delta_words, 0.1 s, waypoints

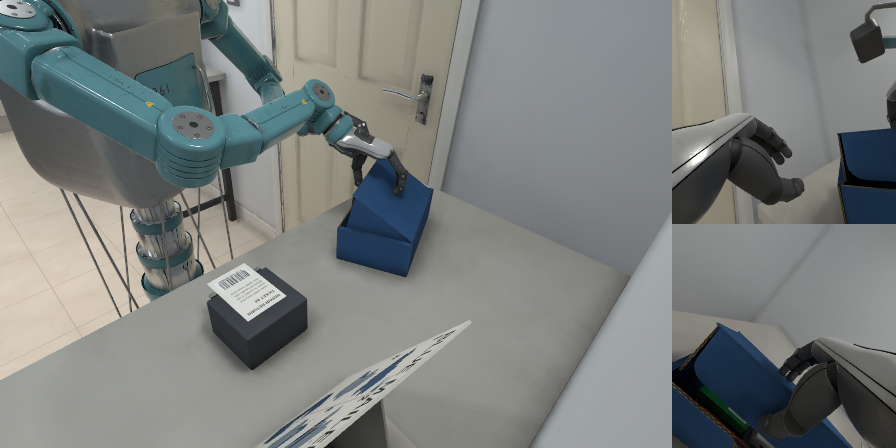R 107 433 747, 22 97 -7, 92 -23 -31, 60, tips 14 8 124, 21 82 125, 4 84 125. L 66 430 942, 68 57 -46, -73 60 -33, 32, tips 15 -24 124, 21 -70 125, 4 -71 126. Base. Camera 555, 2 58 82, 100 -3 0

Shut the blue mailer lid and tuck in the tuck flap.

R left 2 down 7 tipnear 1 tipright 2 close 14t502503500i500499500m500501500 L right 1 close 1t500500500i500500500m500499500 B500500500
